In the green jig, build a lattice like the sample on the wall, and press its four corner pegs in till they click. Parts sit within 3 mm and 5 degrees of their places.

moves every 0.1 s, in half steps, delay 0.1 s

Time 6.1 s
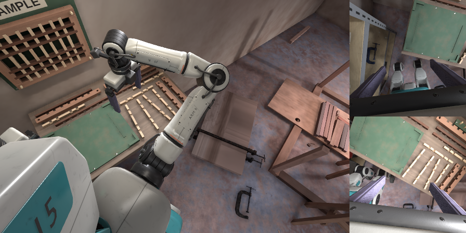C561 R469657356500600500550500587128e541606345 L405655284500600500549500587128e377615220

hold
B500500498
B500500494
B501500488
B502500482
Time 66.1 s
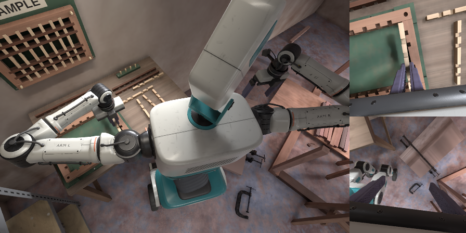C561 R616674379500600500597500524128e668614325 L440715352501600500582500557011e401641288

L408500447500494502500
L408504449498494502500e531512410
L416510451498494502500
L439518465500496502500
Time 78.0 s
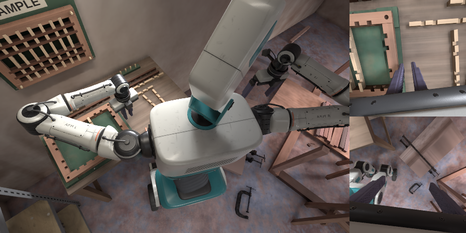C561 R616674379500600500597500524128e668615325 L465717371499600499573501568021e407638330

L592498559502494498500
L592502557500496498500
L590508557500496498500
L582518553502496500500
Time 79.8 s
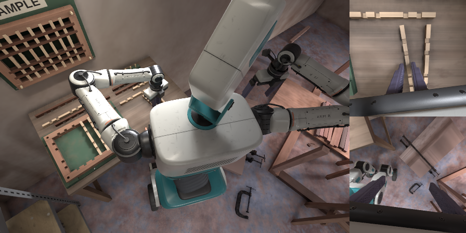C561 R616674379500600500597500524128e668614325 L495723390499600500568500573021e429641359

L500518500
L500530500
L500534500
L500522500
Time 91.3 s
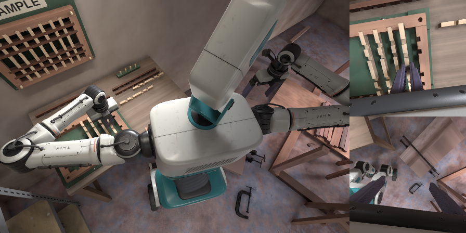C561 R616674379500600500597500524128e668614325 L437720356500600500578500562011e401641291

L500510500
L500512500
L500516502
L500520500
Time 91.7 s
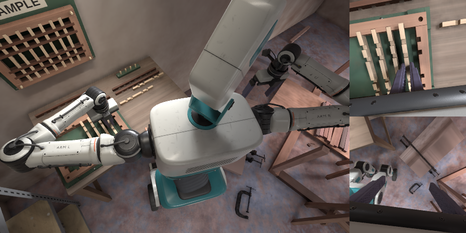C561 R616674379500600500597500524128e668614325 L437722356500600500578500562011e401641291

L500520500
L500518500
L500512500
hold
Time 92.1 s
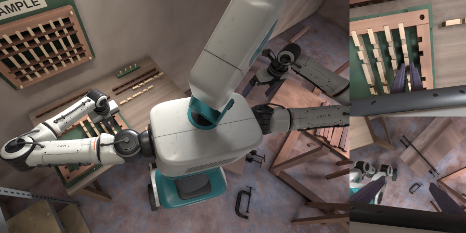C561 R616674379500600500597500524128e668614325 L437726356500600500578500562011e401642292

hold
L500504500500500500510
L500504500500500500508
hold
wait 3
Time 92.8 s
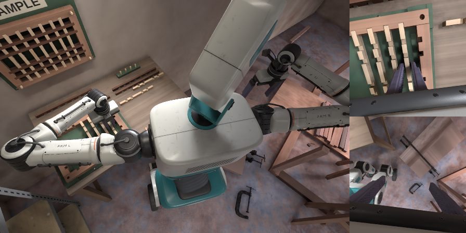C561 R616674379500600500597500524128e668614325 L437726356500600500578500562019e401642292

L500496500
L500476500
L496458502500504500500
L480460504500516500500
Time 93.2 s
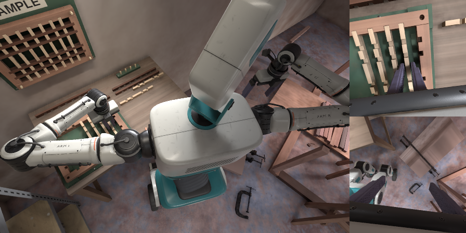C561 R616674379500600500597500524128e668614325 L437723356500600500579500562019e401641291

L463470507500530500500
L453482510500534500500
L447490512500534500500
L447496512498536500500
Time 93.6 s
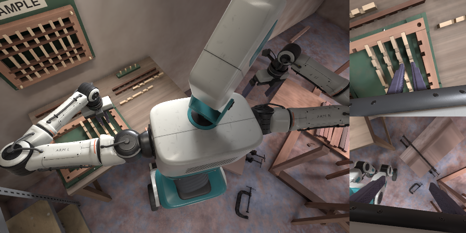C561 R616674379500600500597500524128e668614325 L428717358500600501590500543019e401641287

L447498512500536502500
L447500512500536502500
L447500512500536500500
L449500514500536500500
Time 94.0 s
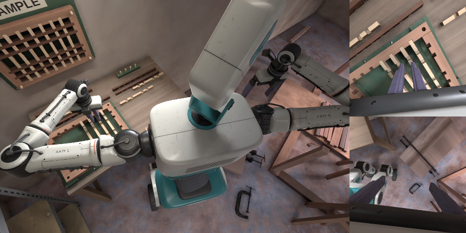C561 R616674379500600500597500524128e668614325 L416716361501600500599499517019e401641287

L447500514500536502500
L447500512500536502500
L449500512500536502500
L449500512500534500500
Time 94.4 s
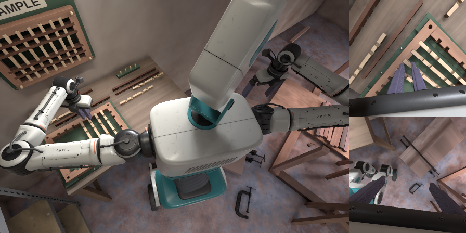C561 R616674379500600500597500524128e668614325 L405716364501600500599499489019e401641289

L447500512502534500500
L447500512502536502500
L447500512500536502500
L447500514500536502500
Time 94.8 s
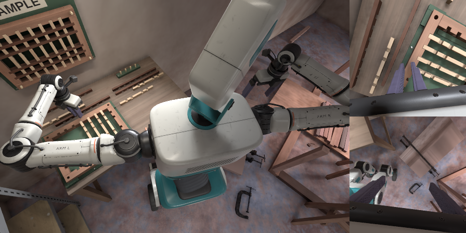C561 R616674379500600500597500524128e668614325 L393716366501600500593499462019e401641293

L447502514500536502500
Re500500498 L449502512500536502500e498492522
L449504512502536500500
L447508514502536500500
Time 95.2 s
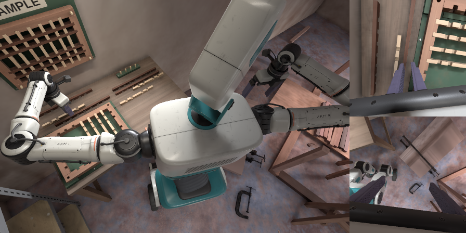C561 R616674379500600500597500524128e668614325 L381717369501600500578499438019e400640298

L451518510500534502500
L467526507500524502500
L484532503500512502500
L494522502500506502500
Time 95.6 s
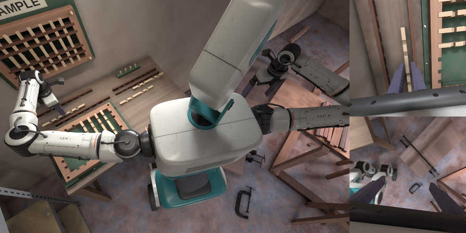C561 R616674379500600500597500524128e668614325 L373721371501600500564499423019e401641304

hold
hold
hold
L500508500
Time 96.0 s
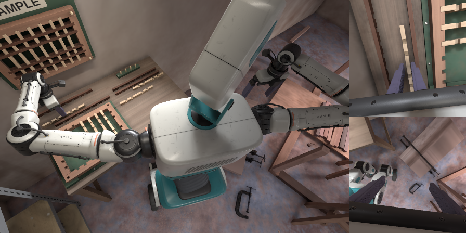C561 R616674379500600500597500524128e668614325 L372723371500600500562499422019e401641304

L500518498
L500528498
L500534500
L500522500
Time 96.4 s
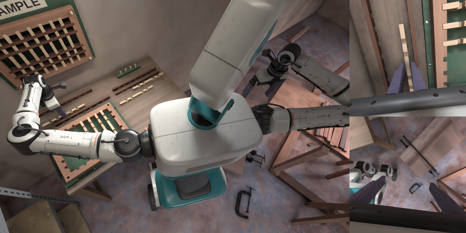C561 R616674379500600500597500524128e668614325 L372728371500600499562499422019e401642305

L500506502502500500500
hold
L500500500500500500481
hold
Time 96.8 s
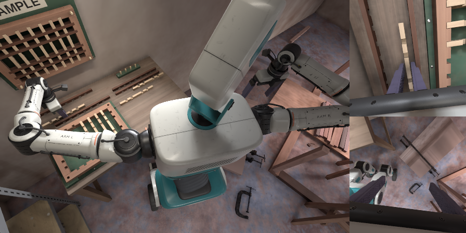C561 R616674379500600500597500524128e668614325 L372730371500600500562500422019e401642305

hold
hold
hold
hold
L500496500
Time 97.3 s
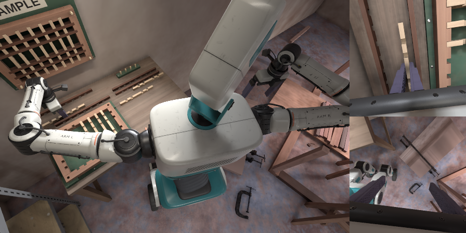C561 R616674379500600500597500524128e668614325 L372730371500600500562500422011e401642305

L500476500
L502454498500498500500
L505448492500488500500
L507456485500478500500
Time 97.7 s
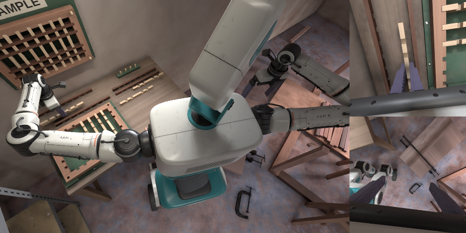C561 R616674379500600500597500524128e668614325 L373722371500600500565500424011e400641302

L514468477500472500500
L518478469498466500500
L521486466498464498500
L521490464500464498500
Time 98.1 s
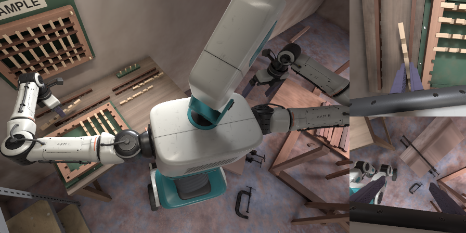C561 R616674379500600500597500524128e668614325 L376716364500600500582500443011e401641294

L523494462500464500500
L523496462500466500500
L523498464500466498500
L523500462500464498500
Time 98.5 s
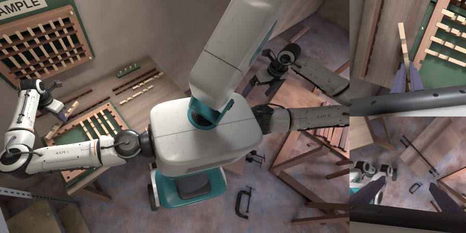C561 R616674379500600500597500524128e668614325 L381715356500600501595500467011e402641284

L521500462498464498500
L521500462498464500500
Re500500500 L523502462500466500500e513512461
L523500462500466498500
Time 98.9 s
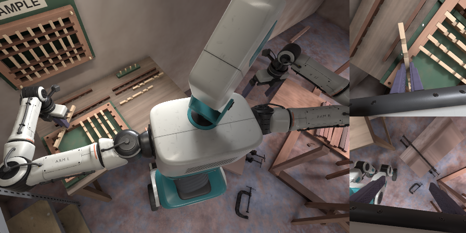C561 R616674379500600500597500524128e668614325 L386715347499600500600501495011e405643274

L523500464500464498500
L523500462500464500500
L523500462500464500500
L523500462498466498500
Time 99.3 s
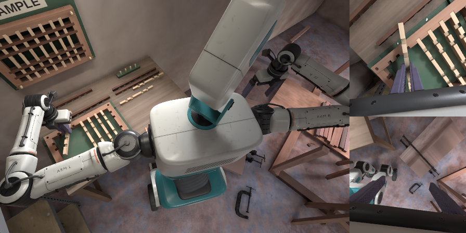C561 R616674379500600500597500524128e668614325 L391715339500600501597500523011e408644265

L521502464498466498500
L521504464500464500500
L523506462500464500500e525510460
L523508464500466498500
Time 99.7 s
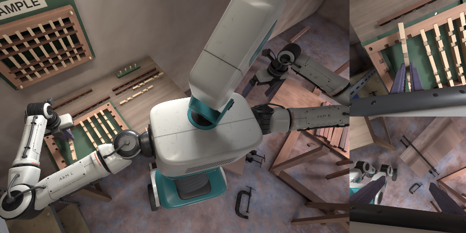C561 R616674379500600500597500524128e668614325 L396716330500600500587500548011e413645257

L518514471500472498500
L512520479498480500500
L505514488498490500500
L502504496500496500500
